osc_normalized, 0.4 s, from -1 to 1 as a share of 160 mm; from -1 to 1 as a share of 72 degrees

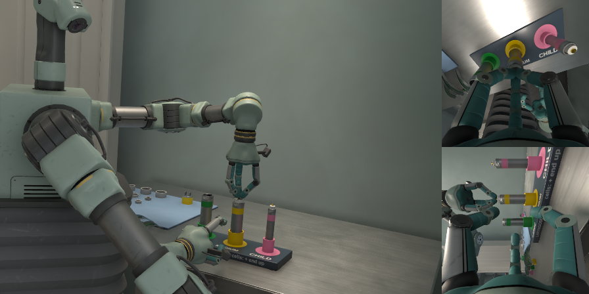R 434 30 96, 70 71 0, -36 35 -87, 61, tips 0 -39 146, 33 19 146, -33 19 146. L 537 146 171, 0 0 -100, 78 -63 0, 0, tips 0 9 144, 6 -3 143, -6 -3 144. Base. Camera 33 -1167 520, 31 94 -16, 95 -30 8

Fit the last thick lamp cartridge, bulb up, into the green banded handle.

[-0.007, -0.003, 0.003, 0.000, 0.000, 0.000, 0.13, 0.000, 0.000, 0.000, 0.000, 0.000, 0.000, 0.000, 0.000, 0.000, -0.183, 0.405, 0.112, 0.000, 0.000, 0.000, 0.66, 0.000, 0.092, 0.006, 0.088, -0.053, 0.014, -0.094, -0.052, 0.015, 0.000, 0.000, 0.000]
